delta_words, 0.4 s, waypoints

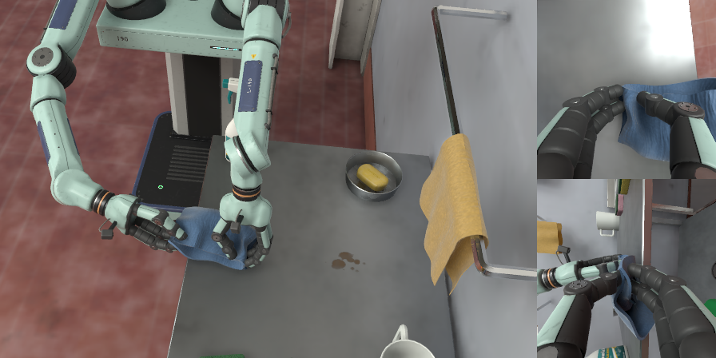R -157 1118 751, 92 17 -36, -16 99 7, 0, tips 0 -14 177, 15 10 178, -15 9 178. L 2 1119 709, 0 97 -25, -98 5 21, 19, tips 0 28 176, 15 -14 178, -15 -13 178. Camera 2033, 4 77 64, 100 -5 0

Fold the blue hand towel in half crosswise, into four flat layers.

R up 14 away 2 close 1t500515493i500489495m500490496 L right 4 up 13 away 3 tipaway 0 close 18t500490497i500510496m500508497
